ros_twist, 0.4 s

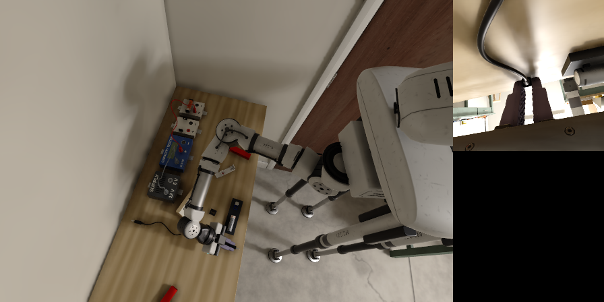R 522 193 15, -73 19 -66, -25 -97 0, 11. Base. Camera 623 292 1036, -6 -45 -89, -100 -3 8

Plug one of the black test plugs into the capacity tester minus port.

twist: {linear: {x: 0.012, y: -0.001, z: 0.131}, angular: {x: 0.01, y: 0.00, z: 0.00}}
gripper: {position: 0.000}
cmd_vel: {linear: {x: 0.000, y: 0.000}, angular: {z: 0.000}}
